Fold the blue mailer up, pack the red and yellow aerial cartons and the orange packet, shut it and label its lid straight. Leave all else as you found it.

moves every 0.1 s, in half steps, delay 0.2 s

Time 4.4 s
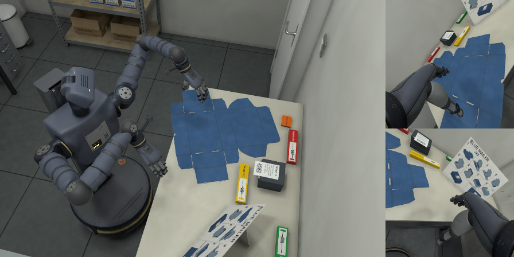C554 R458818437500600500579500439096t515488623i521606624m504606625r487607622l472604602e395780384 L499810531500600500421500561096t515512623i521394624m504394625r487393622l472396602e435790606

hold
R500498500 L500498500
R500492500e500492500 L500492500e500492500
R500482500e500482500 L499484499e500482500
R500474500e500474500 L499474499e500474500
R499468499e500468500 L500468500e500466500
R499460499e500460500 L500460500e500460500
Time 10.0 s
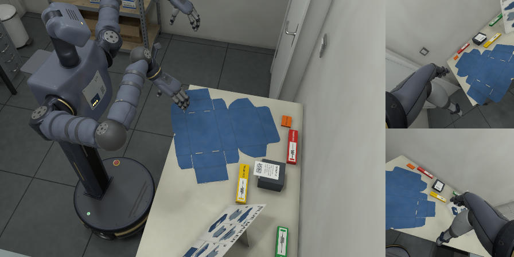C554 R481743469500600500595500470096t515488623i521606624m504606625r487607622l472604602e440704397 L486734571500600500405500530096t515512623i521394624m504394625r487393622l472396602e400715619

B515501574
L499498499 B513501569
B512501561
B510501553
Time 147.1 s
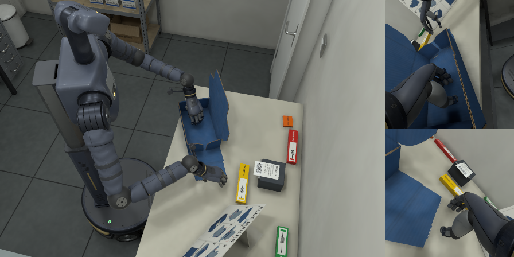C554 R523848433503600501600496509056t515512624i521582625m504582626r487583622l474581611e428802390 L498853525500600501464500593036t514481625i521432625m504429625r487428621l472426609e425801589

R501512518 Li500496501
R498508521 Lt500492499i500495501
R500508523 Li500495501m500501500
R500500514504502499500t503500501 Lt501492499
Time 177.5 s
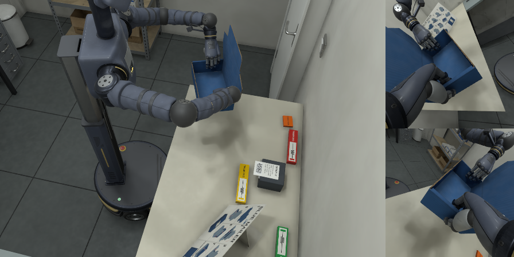C554 R528801502499600501478499597005t515537624i521557625m504556625r487553621l472553609e490720430 L521798568500600500490500600004t515465624i521445626m504445626r488445622l472445609e458774640

B503499416
B503499418
B504499419
L499500501 B504499421
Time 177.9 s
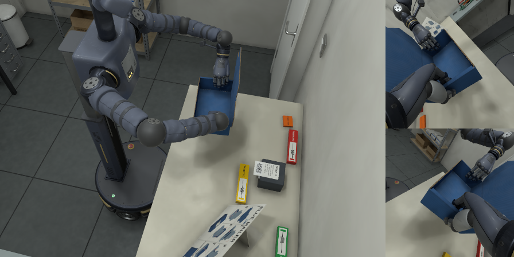C554 R519802469500600501503499600005t515537624i521557625m504556625r487553621l472553609e464720410 L529798536500600500516500599004t515465624i521445626m504445626r488445622l472445609e487774621

B503499424
B503499427
B503499430
B503499434
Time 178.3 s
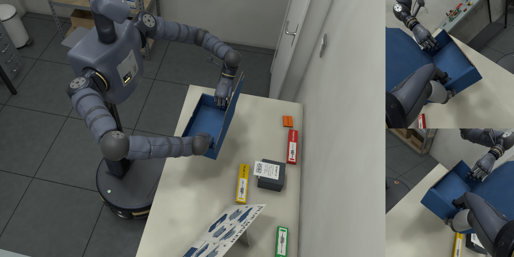C554 R504802442500600501527499596005t515537624i521557625m504556625r487553621l472553609e436720397 L529798505500600500539500592004t515465624i521445626m504445626r488445622l472445609e509774597

B503499438
B502499441
B502499445
R499500501 L500500503 B502499450
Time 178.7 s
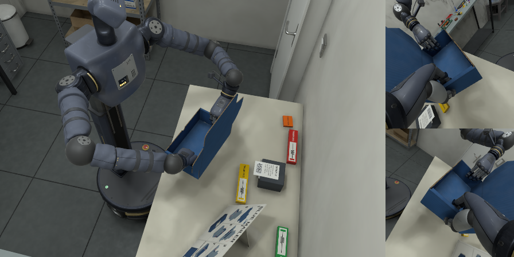C554 R487801423500600501545499589005t515537624i521557625m504556625r487553621l472553609e411720392 L524798479500600500556500583004t515465624i521445626m504445626r488445622l472445609e523774573

B502499455
B501499460
Rt502515495m500496499r501493496 Lt502481493m501507496r500503499l499501500 B501499465
B501499470
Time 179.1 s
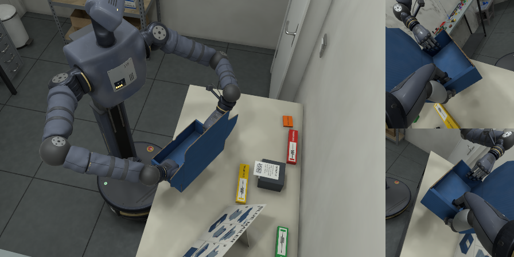C554 R472801411501600501558499581005t515537624i521557625m504556625r487553621l472553609e391720392 L517798461500600500568500574004t515465624i521445626m504445626r488445622l472445609e530774553

L503500503 B501499476
R501500501 Lm500507497l501502499 B501499482
Rt502516494i499490497m500494498r501494497l500499500 L503502503 B500499487
B500499493
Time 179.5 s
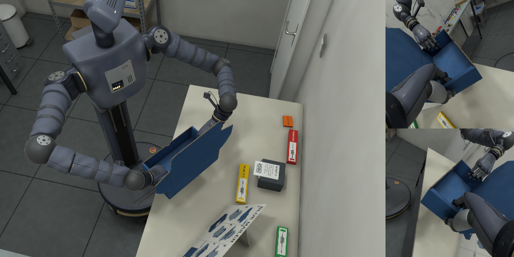C554 R462801406501600501565499576005t516537624i521557625m504556626r487553621l472553609e379720393 L511798452500600500574500567004t516465624i521445626m504445625r487445622l472445610e533774541

L501500504
hold
hold
hold
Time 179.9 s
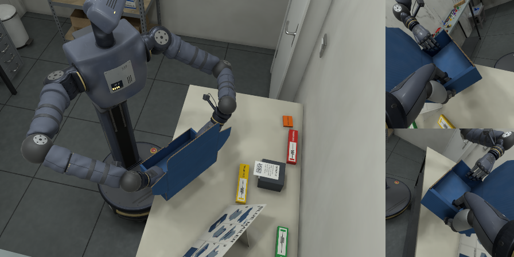C554 R460801405501600501566499575004t516537624i521557626m504555626r487553621l472552609e376720394 L510798450500600500575500566004t516465624i521445626m504445625r488445622l472446609e533774538

R500500500 L500500500500500500500
R500506500e500506500 L500506500e500506500
R500518500e500518500 L500518500e500518500
R499532501e500532500 L500532500e500534500
R500544500e500542500 L500544500e499544501
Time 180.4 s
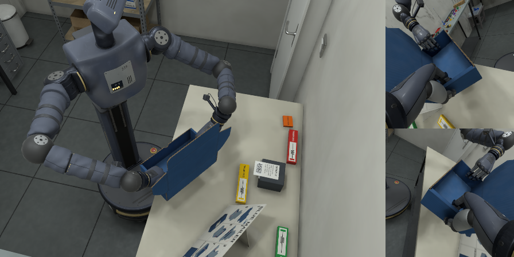C554 R461802405501600501566499575004t515537624i521557626m504555626r487553621l472552609e377720394 L510798450500600500575500566004t516465624i521445626m504445625r488445622l472446609e533774538

R500554500e501548499 L500554500e499546504
R500548500e500546500 L500548500e500542503
R500544500e500544500 L500544500e500542500
R499540499e500542500 L499540501e500542500
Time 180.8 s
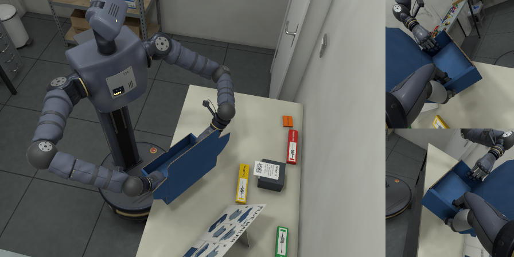C554 R461813405500600501566499575004t515537624i521557626m504555626r487553621l472552609e377729394 L510810450500600500575500566004t516465624i521446626m504445625r488445622l472446609e533783538

R499540501e499540501 L499540501e500542500
R499542501e499542501 L500540500e500542500
R500542500e500542500 L501542501l499500500e500542500
R500540500e500542500 L500540500e500542500
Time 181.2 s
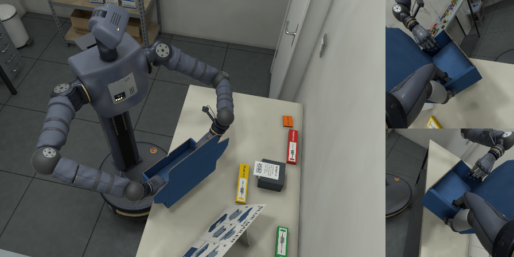C554 R461822405500600501566499575004t515537624i521557625m504555626r487553621l472552609e377739394 L510819450500600500575500566004t516465624i521446626m504445625r488445622l472446609e533792539

R500540500e500540500 L500540500e500542500
R499538499e497540500 L500538500l501501500e500540500
R499530499e497534500 L499530501e501536499
R499518501e496524501 L499518501e503526497
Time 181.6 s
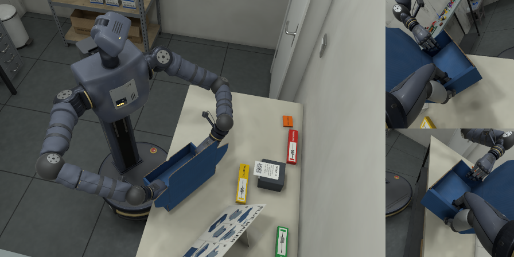C554 R461830405500600501566499575004t515537624i521557625m504555626r487553621l472552609e377748394 L510827450500600500575500566004t516465624i521446626m504445625r488445622l471445609e533802538

Re499508501
L501500501
hold
hold
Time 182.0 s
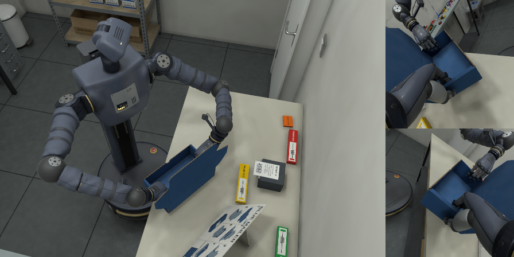C554 R461834405501600501566499575004t515537624i521557625m504555626r487553621l472552609e376753394 L510831450500600500575500566004t516465624i521446626m504445625r488445622l472446609e533807538

hold
R520522475500508500500 L529516469500506500500
R539542457500514500500 L552534441500510500500
R534548461500512500500 L550542443500510500500
R520542478t501517494i500491497r501495498 L533544462500508500500
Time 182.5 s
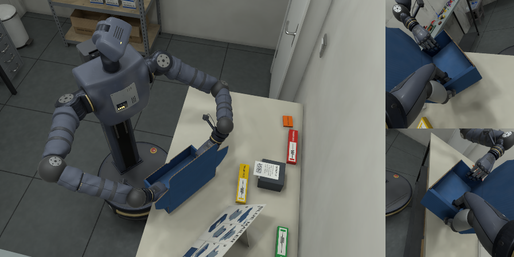C554 R462836404501600501567499574004t515537624i521557625m504555626r487553621l472552609e378754394 L512832448500600500577500564004t516465624i521446626m504445625r488445622l472446609e533807536

R506536492499504499500 L514540486
R499532501t501513496i500493498m500496498r501497498 L503538500t501485495i499509497m500505498r500502499
R497520503t500504499i500497499m500499499r500499499 L500524503t500495499i500503499m500502499r500501500
Rt500499500i499501500m500501500r500501500l500501500 L501508499t500501500i500499500m500499500r500499500l500499500
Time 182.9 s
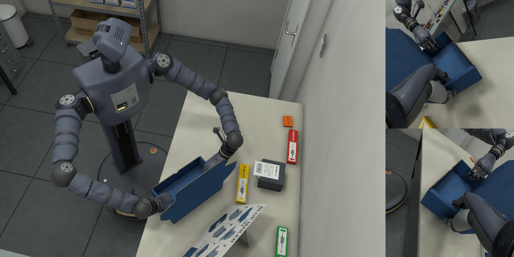C554 R467845398500600502571499570004t515536624i521557626m504555626r487553621l472552609e384761394 L520842439499600500580501560004t516465624i521446626m504445625r488445622l472446609e530809527

R500502497t500498500i499502500m500502500r500502500l500503500 Lt500502500i500498500m500498500r500498500l500498500
Rt500497500i499503500m500503500r500503500l500504500 Lt500503500i500497500m500497500r500496500l500497500
Rt500496500i500504500m500504500r500504500l500505500 Lt500504500i500496500m500496500r500495500l500495500
Rt500489500i500511500m500513500r500509500l501513500 Lt500511500i500486500m500487500r501491499l499486500
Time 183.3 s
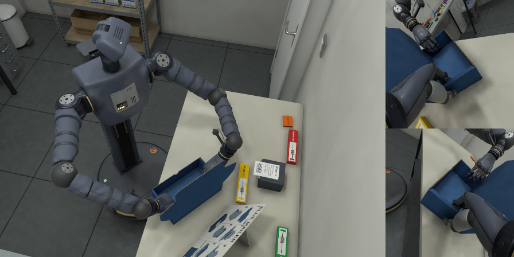C554 R467848398501600501572499570008t515535624i520558626m504557626r487555621l472553609e384763394 L520844439500600500580501560008t516467624i521444626m504444626r487444622l472445609e530810527

Rt500490500i501511500m500513500r500515500l500516500 Lt500509500i500486500m500487500r500487500l500486500
Rr500511500 Lr500490500l501490500
Rr500507501l500507500 Lr500494500l501494500
Ll500497500
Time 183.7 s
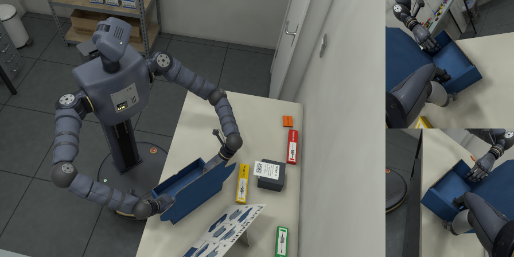C554 R467848398501600501572499570024t515527624i520566626m504566626r487562621l472564609e384763394 L520845439500600500580501560025t515474625i521435626m504435626r488437621l472435609e530810527

Li500500499r500499500
hold
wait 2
R500458500 L500456500
R501416501 L499414501t500496500i500503501m500504500r500504500l500504500
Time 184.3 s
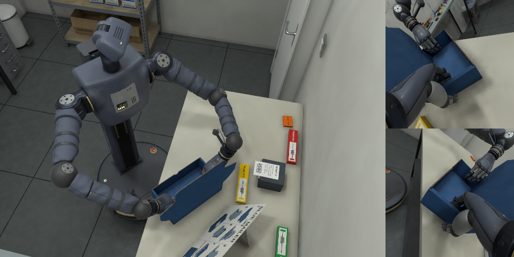C554 R467848398501600501572499570034t515522624i521571626m504572626r487572622l473574609e384763394 L520845439500600500580501560035t515478624i521428625m504429626r488428622l473426609e530810527

R501408510500504500500 L493404501499492499500i500504501
R503426520500510500500 L486416500499484499500t500499500i499500500m500501500
R509456530500520500500 L479428495499474499500t500493499i500503499m500502499
R516484540500528503500 L475436494496468499500t500499500i500502500m500501500
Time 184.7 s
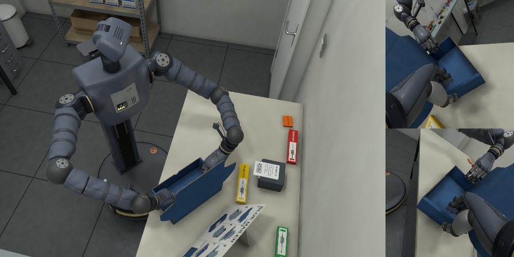C554 R467835399501600501573499569034t515522624i521571626m504572626r487572622l473574609e381755394 L520831439500600499579501562029t515475624i521431626m504432626r488431622l473429609e532805526

R518500547500530503500 L470434493494466500500
R516502548499530501500 L470426493494466500500
R509502533500520500500 L469422491493464498500
L469418488493464498500
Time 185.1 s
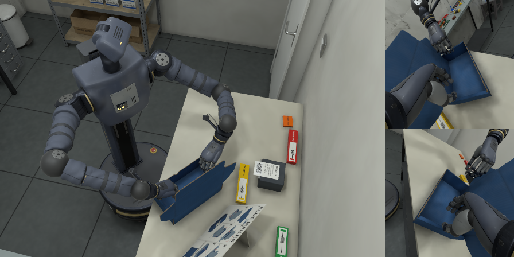C554 R470829407500600501584500554034t515522624i521571626m504572626r487572622l473574609e381745397 L514816438501600497563502578025t515473624i521433626m504433625r488432622l473430609e534801527

L469418485493466501500
L472420483493466501500
R500500500 L478422483493464501500
L480426480491464503500
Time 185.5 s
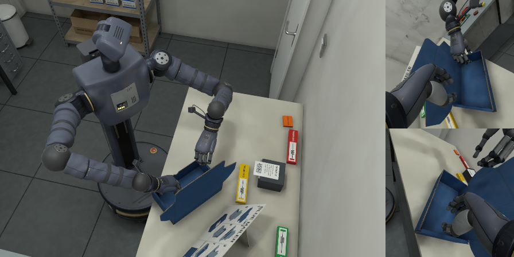C554 R471829411500600500589500546034t515522624i521571626m504572626r487572622l473574609e383741398 L508798435504600492541506591026t515474624i521433626m504433626r488432622l473430609e536795523

L485434479492466500500e498456463
L489440474492466500500e495456463
L492448472493466501500
L496458470493466501500
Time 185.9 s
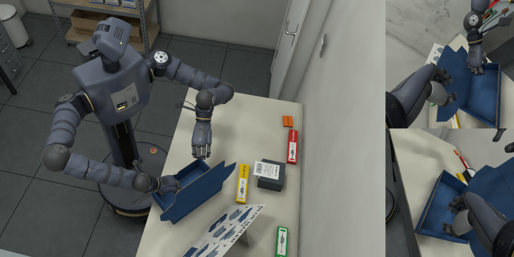C554 R471829411500600501588500547034t515522624i521571626m504572626r487572622l473574609e383741398 L504782431506599487515512598026t515474624i521433626m504433626r488432622l473430609e535786515

L500466469492464500500
L505474468493464501500
L509486466494466500500
L513496465494466500500
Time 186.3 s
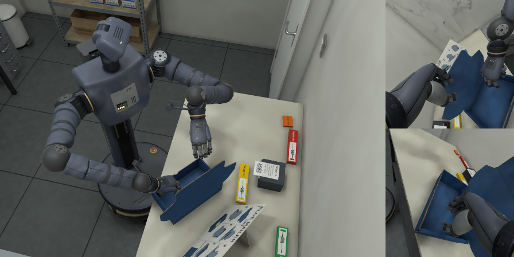C554 R471829411500600501588500547034t515522624i521571626m504572626r487572622l473574609e383741398 L503772424509598483489518598026t515474624i521433626m504433626r488432622l473430609e533779507

L515506463494464500500
L516510465494468503500
L510508479496480501500
hold
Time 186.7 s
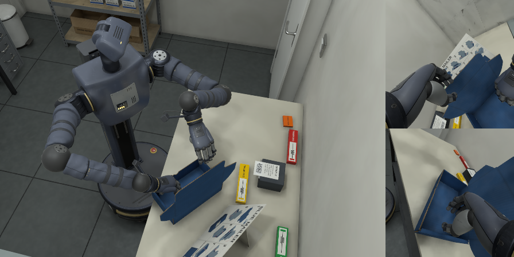C554 R471829411500600501588500547034t515522624i521571626m504572626r487572622l473574609e383741398 L506770417512598482467521592026t515474624i521433626m504433626r488432622l473430609e530776500

hold
hold
R511534506 L522514473500500500500
R525568512 L540530450500498500500
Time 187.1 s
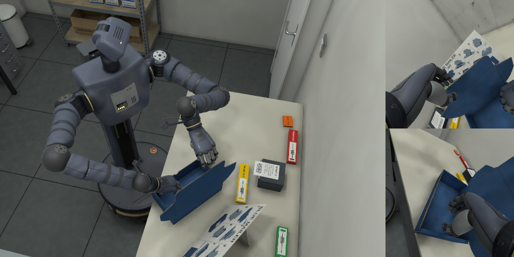C554 R471829411500600501588500547034t515522624i521571626m504572626r487572622l473574609e383741398 L507772413514597482455523587026t515474624i521433626m504433626r488432622l473430609e528776498

R535580516500498500500 L534550461
R538572519 L514556486t500496500i500506500m500505500r500504500l500504500
R535564527 L501536501t500495500m500506500r500505500l500505500
R529554527 Li500507500m500506500r500505500l500505500
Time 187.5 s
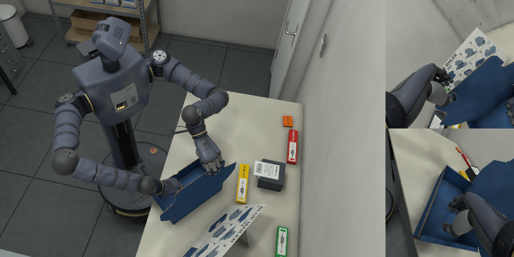C554 R476841413500600501588500547034t515522624i521571626m504572626r487572622l473574609e391748397 L513778406514597482455522586026t515474624i521433626m504433626r488432622l473430609e527779497

R518548516 Lt500496500i500507500m500506500r500505500l500505500
R506542503 Lt500496500i500507500m500506500r500505500l500505500
R499528499i500501500 Lt499496500i500507499m500506499r500505500l500505500
R496528499m500501500 L503504497t499495500i500506499m500506499r500505500l500506500
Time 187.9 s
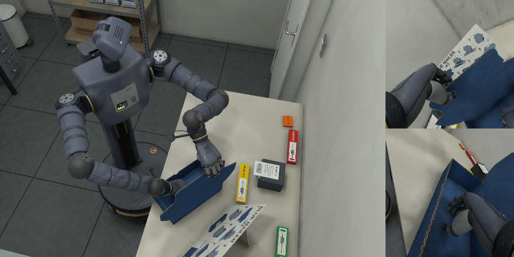C554 R482853418500600501588500547033t515522624i521570626m504571625r487572622l473574609e400757398 L513782407514597482455523586013t516469624i521441626m504440626r488438622l473436609e528782498

Ri499502500 L506506494t500495500m500505500r500505500l500506500
Lt500499500i500501500m501500500r500507500l500507500
Rt499502500m501501500 Lt501486494i499509496m501502498r500508500l500507500
Rt499501500 L501504499499500499500t503471486i498517492m501506496
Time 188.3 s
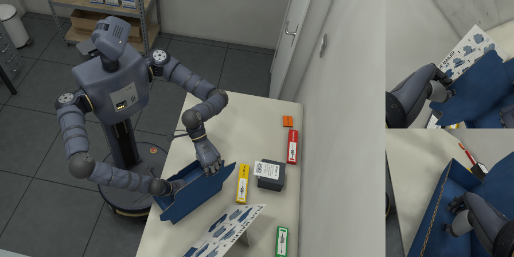C554 R483853418500600500588500547034t516521624i521570625m504571625r487572622l473574609e401757399 L513782407514597481455523586001t515464625i521447626m504448625r488445622l473443610e528782498

Rt500506499i500498500m500499500 L488506514489500491500t505463479i498523488m500509495e514508523
Rt500513498i500494499m500497499 L476508532478500483500r501507497
Rt501520496i500491498m500495499 L470510538473500478500i497525487m500509495r501508496l501503499
Rt501522495i500490498m500495499 L474512534472500477500
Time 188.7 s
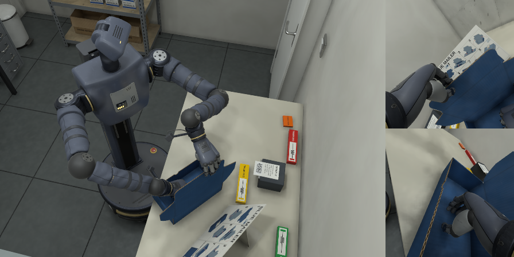C554 R483853418500600500588500547034t516521624i521570625m504571625r487572622l473574609e401757399 L512782409517596478455527585000t516460623i522448626m504449624r487451623l472450610e529783500

Rt501519496i500495499m500498500 L481514524471500478500
Rt499496501i500509502m500505501 L490514515471500478500
Rt498491502m500507502 L497516506471500478500
Rt498488503i500513503m499509503 L501518499472498477500
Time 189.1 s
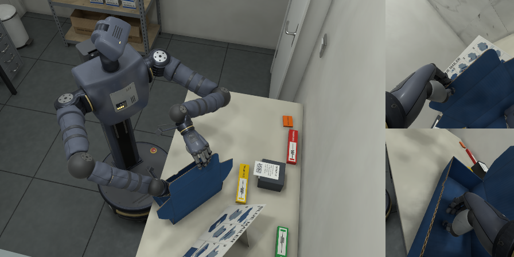C554 R482853417499600499588501547022t516527623i521561623m504566624r487572622l473574609e401757399 L506783415531587461461549578000t515460623i521448625m503449624r486452622l472451610e532789509

Rt498488503i500513503m499507503 L504522496472498477500
Rt498488503i500513502m499507502 L507528493471498478500e498534527
Rt498487503i501512502m500507502 L509536492471498478500
Rt498486503i501511502 L511544489472498477500t504466481r503508496
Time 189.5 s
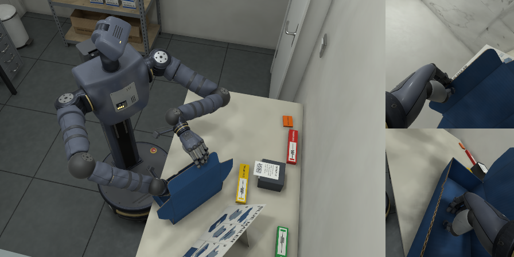C554 R483853418501600500588500547025t516528623i521566624m504569624r487572622l473574609e401757399 L505784417546567441473573563000t515460623i521448626m503449624r486452622l472450610e532796514

Rt498485502 L513554485473498478500
Rt498484502 L514564483473498481500
Rt498484501i500505501m500502501 L514574483479498484500e483542520
Rt498483501i500504501m500501501 L513578485485498487500e484534515
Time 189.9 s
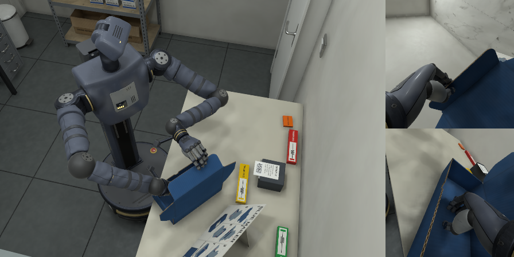C554 R483853418501600500588499547032t515527624i521574626m504574626r487572622l473574609e401757399 L505788417554547430486587547000t515459623i521447626m503449624r487452622l472451609e531805520

Rt498483501m500500501 L506560492492500491500
Rt498485501i500503500 L497542503t503464480m502508496r501504498
Rm500499500 L488526514
Ri500502500 L486516517506498503500t501472487i499520491m502507497r501503498
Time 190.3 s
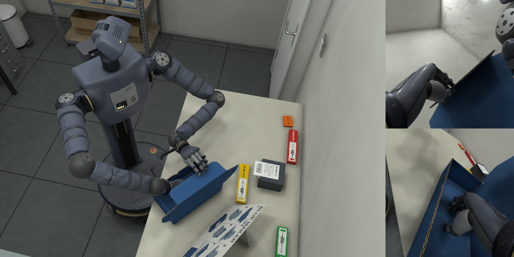C554 R483853418501600500588499547038t515521625i521574626m504574626r487572622l473574609e401757399 L506799416559526424498595531000t516461624i521448626m503449623r488454621l473453609e528812524

Rt500491500m500499500 L493516507t500490497i500507498m500503499r500502499
Rt500494500i500499500 L503518497t500501500i500499500m499500500r500500499l500499500
Rt500496500m500498500 L506516492t500502499i500499499m499499499r500499500l500498500
Rt501498500i499498499 Lt500502499i500498499m499497499r500497500l500496500
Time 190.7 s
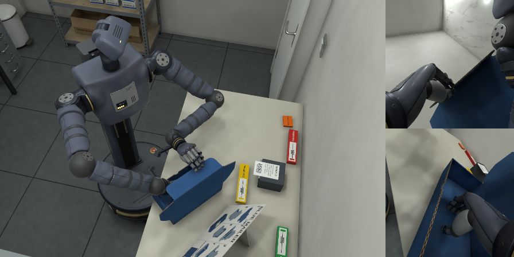C554 R483853418501600500588500547044t514515625i521575626m504573626r487572622l473574609e401757399 L502799420559525423499596530000t516462624i520446626m503448624r488453622l473453609e527814526

Rt501500500i499497499 Lt500503499i500498499m500496499r500496500l499495500
Rt501502500m500498499 Lt499511501i500487500m499487501r500480499l499480501
Rt501503500i500498500m500497499 Lt499511501i500485499m501486502
Rt501504501m500497500 Li501487498r501488499
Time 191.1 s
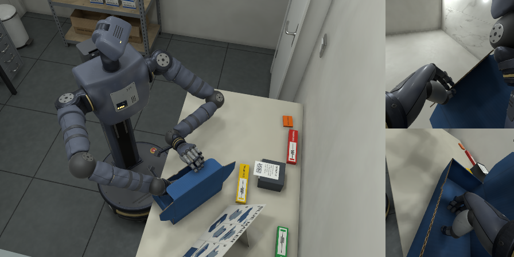C554 R484853418501600500588500547044t514514625i521573625m504573626r487572622l473574609e401757399 L503800420559527424498595531007t516465623i520442626m502445623r487449622l473449609e527814526

Rt501505501i500497500 Lm502495501r500495500l500494499
Rt501506500m500501500 L504504496m502498500
Rt501506500 L494488508501500501500i500502500r500499501
Rt502507500i500496500 L481472524i500504500m502501499l500499500e506494500
